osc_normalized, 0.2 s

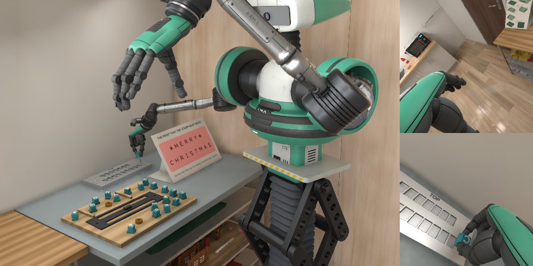R 147 -796 84, -2 5 -100, 34 -94 -6, 5, tips 15 33 124, 15 61 125, 6 45 63, -10 43 56, -22 42 51. L 562 248 575, 0 0 -100, -100 0 0, 96, tips 15 12 123, 21 -106 124, 4 -106 125, -13 -107 122, -28 -104 102. Base. Camera 875 902 728, -51 -81 -29, -84 54 -3

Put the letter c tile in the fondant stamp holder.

[0.037, -0.003, -0.058, 0.000, -0.001, 0.014, 1.00, 0.000, 0.000, 0.000, 0.000, 0.000, 0.000, 0.000, 0.000, 0.000, 0.000, 0.000, 0.000, 0.000, 0.000, 0.000, 0.000, 0.000, 0.000, 0.000, 0.000, 0.000, -1.00, 0.000, 0.000, 0.000, 0.000, 0.000, 0.000, 0.000, 0.000, 0.000, 0.000, 0.000, 0.000, 0.000, 0.000, 0.000, 0.000, 0.000, 0.000]
